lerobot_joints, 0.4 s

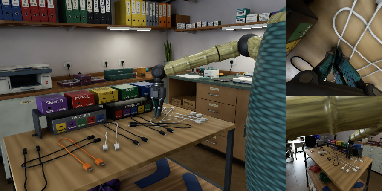R joints 114 65 52 97 106 71 -77, 722 -468 20, -3 14 -99, -98 -21 0, 3. Torso joints 609. Base. Camera 132 565 398, 54 -81 -23, -84 -55 -2
{"j1.pos": 114.0, "j2.pos": 64.9, "j3.pos": 51.8, "j4.pos": 97.1, "j5.pos": 106.4, "j6.pos": 70.9, "j7.pos": -76.9, "grip.pos": 2, "t1.pos": 608.8, "forward.pos": 0.0, "left.pos": 0.0, "turn_left.pos": 0.0}

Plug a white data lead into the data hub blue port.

{"j1.pos": 114.5, "j2.pos": 66.0, "j3.pos": 54.8, "j4.pos": 97.3, "j5.pos": 111.0, "j6.pos": 73.4, "j7.pos": -78.0, "grip.pos": 0, "t1.pos": 607.6, "forward.pos": 0.0, "left.pos": 0.0, "turn_left.pos": 0.0}
